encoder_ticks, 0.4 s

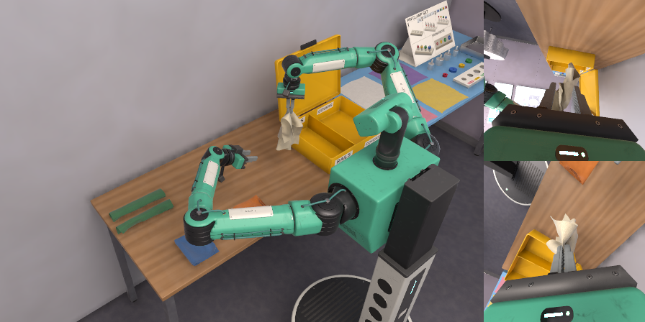R joints 122 22 -104 90 120 -89 110, 573 -55 372, 0 -1 -100, 72 70 -1, 2. L joints 94 62 -100 107 150 -48 -74, 555 168 254, 0 -90 -44, 100 0 1, 34. Torso joints 620. Base. Camera -554 1061 1519, 59 -45 -67, -62 -79 -1
3441,2296,862,3075,3408,1031,3301,2,3118,2758,913,3263,3752,1506,1204,34,620,0,0,2048

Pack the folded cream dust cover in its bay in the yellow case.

3466,2287,828,3070,3430,1050,3460,0,3029,2740,994,3257,3797,1531,1163,34,618,0,0,2048
